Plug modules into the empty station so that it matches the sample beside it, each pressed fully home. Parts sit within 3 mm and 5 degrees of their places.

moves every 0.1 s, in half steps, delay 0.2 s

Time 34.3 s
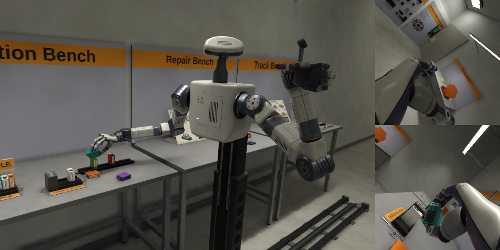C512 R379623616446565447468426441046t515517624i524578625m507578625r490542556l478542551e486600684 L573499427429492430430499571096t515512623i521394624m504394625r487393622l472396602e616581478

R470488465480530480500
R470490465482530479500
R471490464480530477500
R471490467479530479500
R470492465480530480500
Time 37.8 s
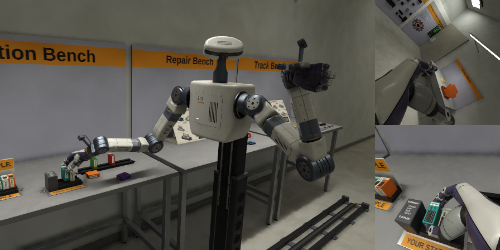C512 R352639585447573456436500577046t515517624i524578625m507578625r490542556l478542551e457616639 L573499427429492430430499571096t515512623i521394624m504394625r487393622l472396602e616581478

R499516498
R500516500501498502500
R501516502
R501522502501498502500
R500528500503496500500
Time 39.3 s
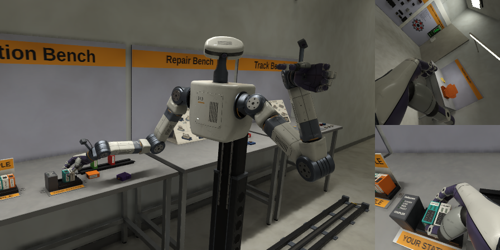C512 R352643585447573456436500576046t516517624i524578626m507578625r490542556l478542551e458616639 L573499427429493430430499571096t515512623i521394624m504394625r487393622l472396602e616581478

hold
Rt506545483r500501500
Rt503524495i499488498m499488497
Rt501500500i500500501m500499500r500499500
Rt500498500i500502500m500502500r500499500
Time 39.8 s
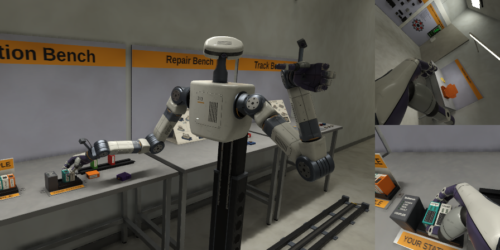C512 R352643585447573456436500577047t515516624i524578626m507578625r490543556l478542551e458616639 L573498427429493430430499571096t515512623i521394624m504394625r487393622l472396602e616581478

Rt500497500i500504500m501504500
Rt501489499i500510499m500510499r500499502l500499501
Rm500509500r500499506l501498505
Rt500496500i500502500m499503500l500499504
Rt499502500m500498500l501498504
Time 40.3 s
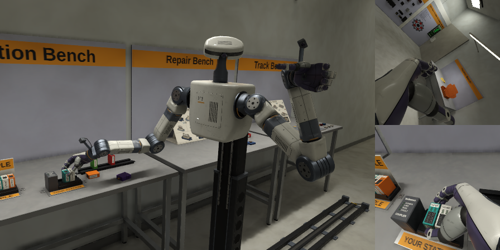C512 R352642585447572456436500577063t515508624i524586626m507586625r490541557l478541551e457616639 L573499427429492430430499571096t515512623i521394624m504394625r487393622l472396602e616581479

Rr500500502l500499504
Rt500502500r500500502l500499504
Rr500500502
Rr500500502
Rr500500502
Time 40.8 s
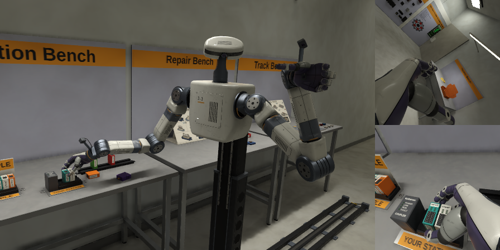C512 R352643585447573456436500577063t515508624i524586626m507586625r490541565l478539559e458616639 L573499427429492430430499571096t515512623i521394624m504394625r487393622l472396602e616581478

R500498500
R505480503498500504500
R515458511498498510500
R534446523497496521500
R554446535496494532500t500496500i500504500m500504500e562508565
R576456545495494539500e591508577
R590470551493492541500e613506577
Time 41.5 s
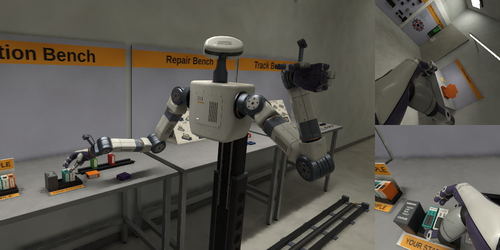C512 R356635587441567454435495576063t515507624i524586626m507586625r490541566l478539559e464617647 L573499427429493430430499571096t515512623i521394624m504394625r487393622l472396602e616581478

R600484556495492537500e627502569
R604496558495492531500e635496560
R605502559497492524500e634486553
R605508559499492517500e634474547
R605512559501492510500e626462544
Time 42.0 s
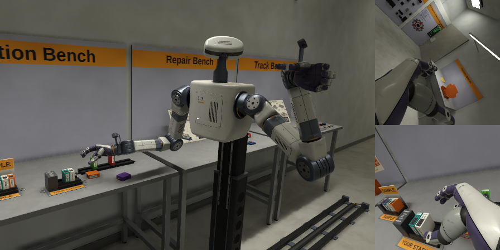C512 R378628600428545448434478572071t515504624i524589626m507590625r490541566l478539559e494616663 L573499427429492430430499571096t515512623i521394624m504394625r487393622l472396602e616581478

R604518558501492502500e619452542
R603522556502492493500e606440545
R601524555502492485500e592428550
R596530552504492475500e568416560
R589534547506492468500e543412564
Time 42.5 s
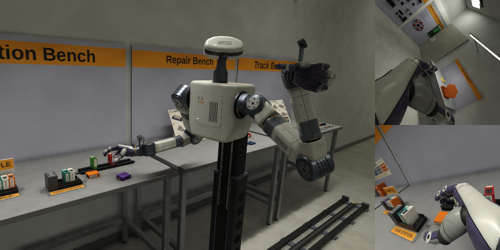C512 R402631613430543444431475568071t515504624i524589626m507590625r490541566l478539559e518607672 L573499427429492430430499571096t515512623i521394624m504394625r487393622l472396602e616581479

R574540536505492463500e519422558
R555544526504492462500e492438552
R528546510504494468500
R509542498504494475500
R498528494
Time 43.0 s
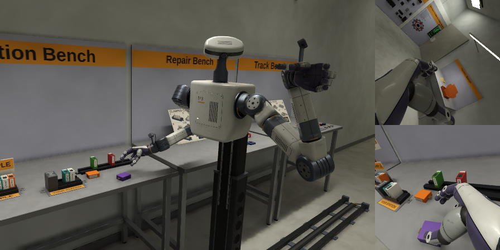C512 R423640623447561441422492562071t515504624i524589626m507590625r490541566l478539559e527588686 L573499427429492430430499571096t515512623i521394624m504394625r487393622l472396602e616581479

hold
hold
hold
hold
R496516495
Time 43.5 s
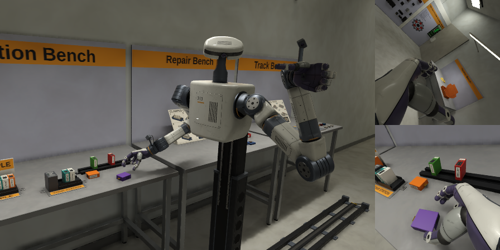C512 R424647622456568441420500560071t515504624i524589626m507590625r490541566l478539559e521587689 L573499427429493430430499571096t515512623i521394624m504394625r487393622l472396602e616581478

R492532488
R490544485502502499500e487534479
R490544485
R492536488
R495526491t500508500i500495500m500494500
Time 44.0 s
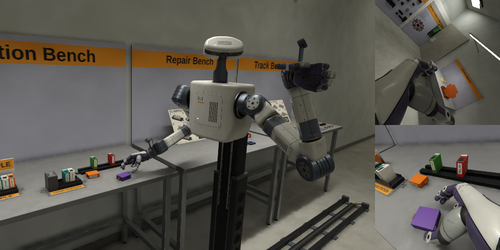C512 R423653620456568442420500561071t515504624i524589626m507590625r490541566l478539559e519593686 L573499427429493430430499571096t515512623i521394624m504394625r487393622l472396602e616581479

R496514495t500514500i500489500m500488500
R497508497t500513500i500489500m500488500
R499504498t500511500i500489500m500488500
Rt500505500i500497500m499497500
Rt501523496i499490498m499490497r500500498l501501498
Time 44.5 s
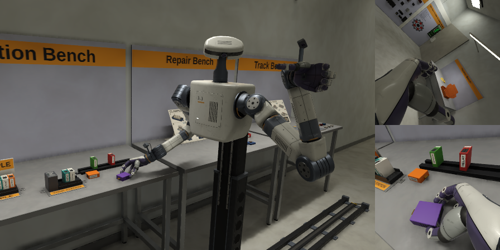C512 R421657619456568442421500561050t515515624i524580626m507579625r490541566l478539559e519596683 L573499427429492430430499571096t515512623i521394624m504394625r487393622l472396602e616581479

Rt503540488i498483496m499483494r500500497
Rt504544485i498479495m499480493l501501497
R500494500500498500500t504545483i498477494m499477492r500500497
R498480501r500500497l500500498
R497466500502490509500i498476494r500500497l500500498
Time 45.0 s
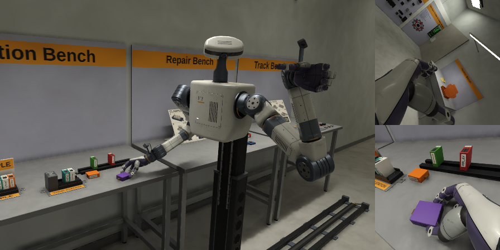C512 R421658618456569442421500561047t515517624i524578625m506578625r490541563l479540556e519595684 L573499427429492430430499571096t515512623i521394624m504394625r487393622l472396602e616581479

R495460497507482517500r500500497l500500498e503480516
R493462495513474523500e505484512
R486462491514472525500r500501497l500501498e504490507
R481466490514472525500e503498500
R477468486515472527500e499502498
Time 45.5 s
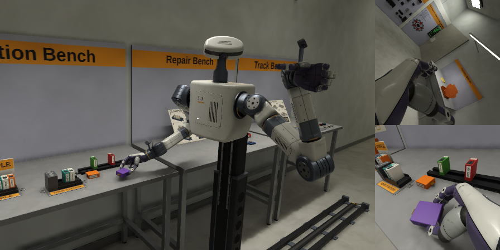C512 R420649618456567440414487549046t515517624i524578625m506578625r490541559l479540553e519592687 L573499427429492430430499571096t515512623i521394624m504394625r487393622l472396602e616581478

R474470483515472527500r499501499l500501499
R472470480518472527500
R469470480518474527500
R466470477518474527500
R463472474518476527500
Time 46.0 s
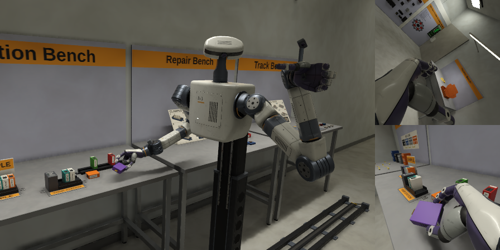C512 R415642614456566439410465526046t515517624i524578625m506578625r490542556l478542551e518593686 L573499427429492430430499571096t515512623i521394624m504394625r487393622l472396602e616581479

R461472473520476525500e468522491
R459472472521476527500e462522490
R458472470522476526500e463524488
R458476468522478526500e466532477
R457474466522478526500e463534474
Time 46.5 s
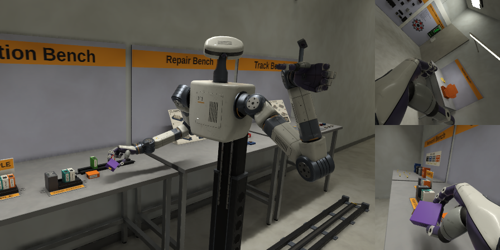C512 R404635608454566441419441497046t515517624i524578625m506578625r490542556l478542551e510599683 L573499427429492430430499571096t515512623i521394624m504394625r487393622l472396602e616581479

R457476466522478526500e459530475
R455476467524478524500e453526477
R454476469525478526500e447520480
R454480469525480526500e444516482
R454480469524480524500e441512485
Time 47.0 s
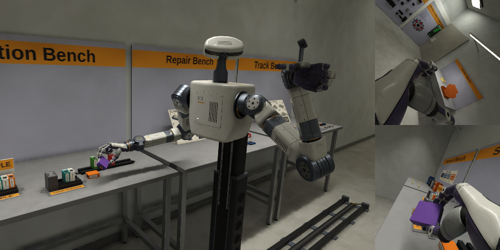C512 R395629600451568445435430472046t515517624i524578625m506578625r490542556l478542551e501605679 L573499427429492430430499571096t515512623i521394624m504394625r487393622l472396602e616581479

R455482470525480523500e438508487
R454482471527480524500e437502489
R455484473527480524500
R455486476525480523500
R456486477527480522500
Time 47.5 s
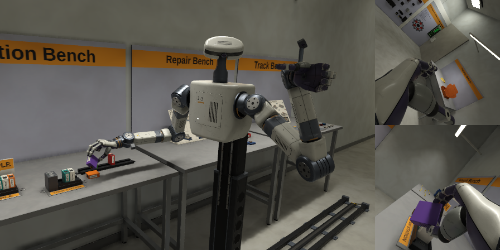C512 R383625593446568451457428446046t515517624i524578625m506578625r490542556l478542551e486608675 L573499427429492430430499571096t515512623i521394624m504394625r487393622l472396602e616581478

R455486479528480523500
R456486480528478523500
R457490482528478520500
R458488486528478520500
R460488487528480520500
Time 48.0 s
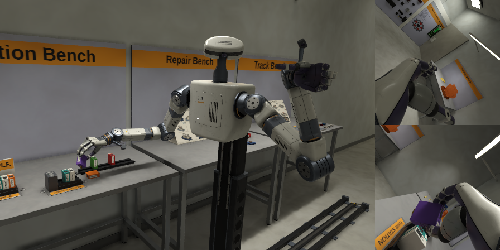C512 R370621587440568458485438423046t515517624i524578625m506578625r490542556l478542551e467604672 L573499427429492430430499571096t515512623i521394624m504394625r487393622l472396602e616581479

R461490489527478519500
R464490489529476517500
R464490492529476517500
R466490492527476516500
R466492492527474513500
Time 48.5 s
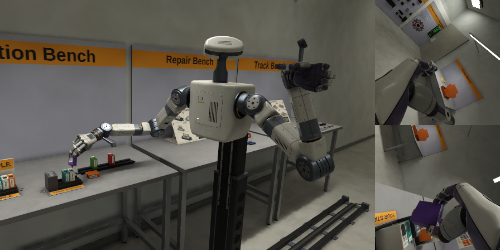C512 R360619584437568463510459409046t515517624i524578625m506578625r490542556l478542551e452597669 L573499427429492430430499571096t515512623i521394624m504394625r487393622l472396602e616581479

R468494491527472513500
R468496491526470512500
R470500490523468511500
R470504490522466510500
R472514490521466506500
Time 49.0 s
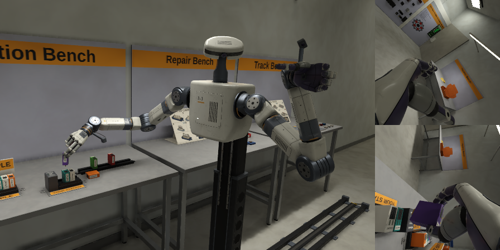C512 R353618583437569464532481407046t515517624i524578625m506578625r490542556l478542551e441590665 L573499427429492430430499571096t515512623i521394624m504394625r487393622l472396602e616581479

R475520490520464504500
R479526492515468502500
R489532494510476502500
R495528497506484500500
hold
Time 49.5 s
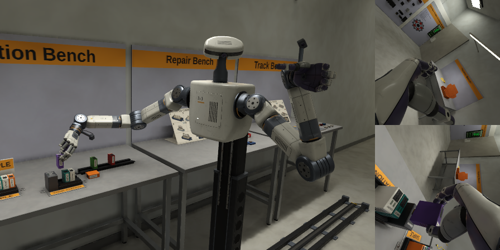C512 R346622580445572457561499420046t515517624i524578625m506578625r490542556l478542551e429585650 L573499427429493430430499571096t515512623i521394624m504394625r487393622l472396602e616581479

R500502500
hold
hold
R500508503501502502500
R500516503
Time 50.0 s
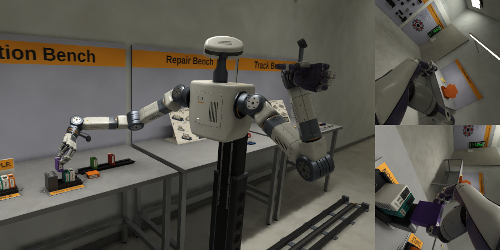C512 R346625580448573456565500424046t515517624i524578625m506578625r490542556l478542551e428585647 L573498427429492430430499571096t515512623i521394624m504394625r487393622l472396602e616581479

R498524501500502500500
R499528498
R500534500
R500536500
R500538500
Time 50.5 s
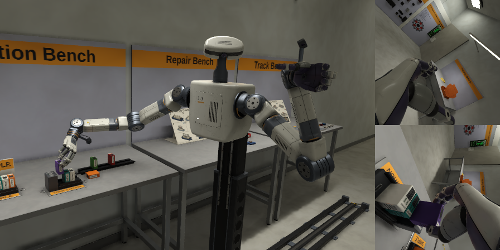C512 R346630580447573457564500423046t515517624i524578625m506578625r490542556l478542551e428587646 L573499427429492430430499571096t515512623i521394624m504394625r487393622l472396602e616581479

R502532499
R504526505
R505520506
R504514505
R503512500
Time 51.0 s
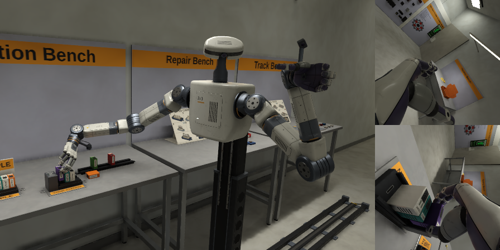C512 R346638580447573457564500423046t515517624i524578625m506578625r490542556l478542551e429589644 L573499427429493430430499571096t515512623i521394624m504394625r487393622l472396602e616581479

R503514500
R500516500
R500516500500502500500
R500516500
R501522502499504498500
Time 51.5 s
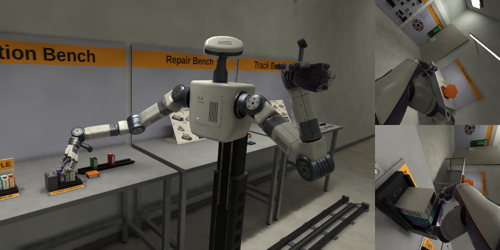C512 R347641580447573456563500423046t514517624i524578625m506578625r490542556l478542551e430590643 L573499427429492430430499571096t515512623i521394624m504394625r487393622l472396602e616581479

R498526501497504497500
R498530501499504496500
R498534501499504496500
Rt510545483i497477495r500501499
hold
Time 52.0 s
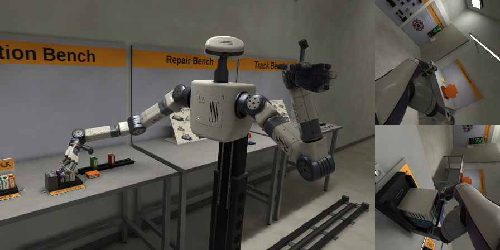C512 R347643580446572456561498421046t510517624i524577625m506579625r490542556l478542551e430591642 L574499427429492430430499571096t515512623i521394624m504394625r487393622l472396602e616581479

Rt509545484i498477495m500477493
hold
hold
R497508500506496500500e500502494
R497494500508492503500
R497492500
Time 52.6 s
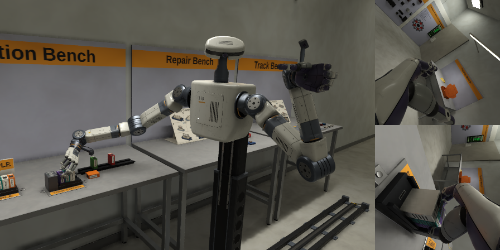C512 R347644581446572456560497420046t510516624i523577625m506578625r490543556l478542551e430592642 L574499427429492430430499571096t515512623i521394624m504394625r487393622l472396602e616581479

hold
R500496500501500502500t504545484
hold
hold
Rt501524495i499488498m500488497
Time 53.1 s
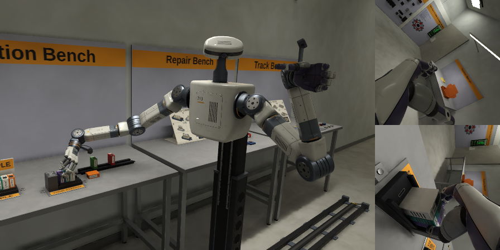C512 R347643581447573457563500423046t514516624i523578625m506578625r490543556l478542551e430591642 L573499427429493430430499571096t515512623i521394624m504394625r487393622l472396602e616581479

Rt500501500i500500501m500499500
Rt500498500i500502500m500502500
Rt500496500i500504500m500504500
Rt500489499i500510499m500510500r500499502l500499501
Rt500491500m500509500r500497503l500500503
Rt500496500i500503500m500503500r500498506l500499504
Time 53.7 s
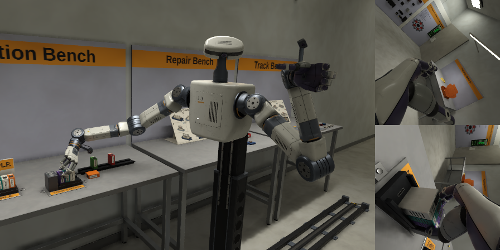C512 R347643580446572457563501422054t514512624i523582626m507582625r490543556l478542551e430591642 L573498427429492430430499571096t515512623i521394624m504394625r487393622l472396602e616581479

Rt500502500i500498500m500498500r500499504
Rl501498504
Rr500500502
Rr500500502l501499503
Rr500500502
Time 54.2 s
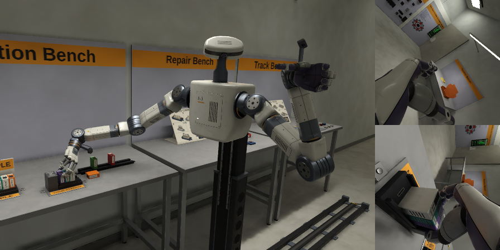C512 R347643581446572457563501422064t514507624i524586625m507586625r490540563l478539558e430591643 L573499427429492430430499571096t515512623i521394624m504394625r487393622l472396602e616581479

Rr500500502
R500498500r500500502l500500501
R503484503498502501500r500500502
R507470508495506504500
R512464511488516511500
R515464511481524514500
R518470511478530517500
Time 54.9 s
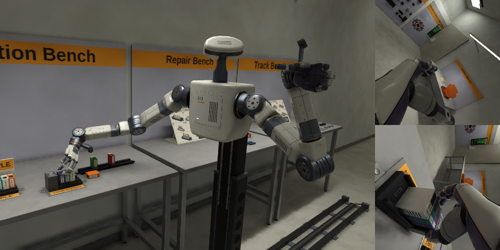C512 R347640581445571457562501421063t514508624i524586625m507586625r490540566l478539560e431591646 L573499427429493430430499571096t515512623i521394624m504394625r487393622l472396602e616581479

R515474511475530517500
R515482511476530515500
R512484511476532515500
R512486511478534514500e569546514
R512488514477534513500e566548503
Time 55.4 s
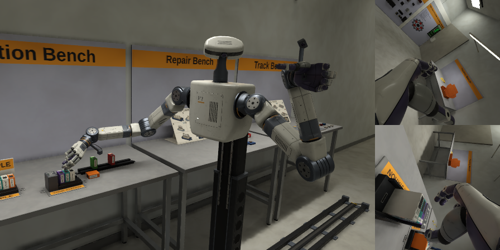C512 R350632584425554462540491409063t514508624i524586625m507586625r490540566l478539560e448600661 L573499427429492430430499571096t515512623i521394624m504394625r487393622l472396602e616581479

R512492514477534513500
R513494512478534511500
R512494511477534510500
R511494509478534509500
R509498511477534507500
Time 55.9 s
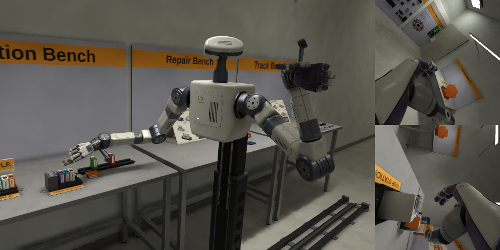C512 R353629588411540477514476404063t514508624i524586625m507586625r490540566l478539560e464610660 L573499427429492430430499571096t515512623i521394624m504394625r487393622l472396602e616581479

R511498509478536506500
R511500509477536504500
R511498509477536504500
R509500511479536503500e530518479
R509498511480536502500e521512484
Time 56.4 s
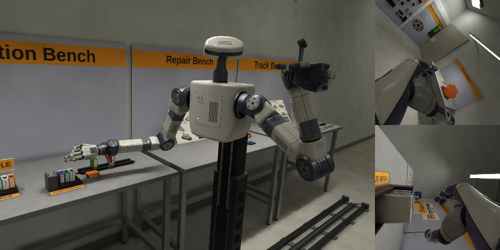C512 R355628591406533498487457411063t514508624i524586625m507586625r490540566l478539560e476619653 L573498427429492430430499571096t515512623i521394624m504394625r487393622l472396602e616581479

R509500511479536500500e522516473
R508502509477536499500e529524451
R506502510479536497500
R506500510479536497500
R506502510480536496500e519516443
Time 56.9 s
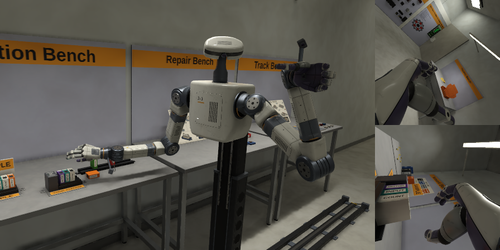C512 R357628595408534521462442428063t514508624i524586625m507586625r490540566l478539560e481623645 L573498427429492430430499571096t515512623i521394624m504394625r487393622l472396602e616581478

R506502510480536496500e503508460
R506504510481536493500e493504471
R505504512479536492500e486504472
R505504512479536492500e479502476
R505504512481536490500e473498478
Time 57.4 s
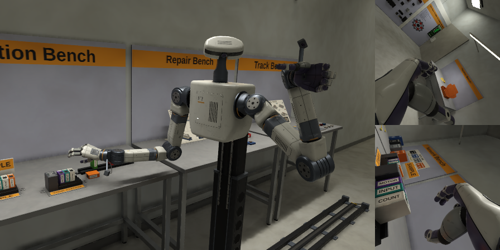C512 R359629598420543540441434454063t514508624i524586625m507586625r490540566l478539560e482625635 L573499427429492430430499571096t515512623i521394624m504394625r487393622l472396602e616581479

R505504512481536487500e473498473
R505504512481536487500e474496470
R505506512480536486500e477498459
R503506513480534486500e474496461
R503506513481534485500e470494463
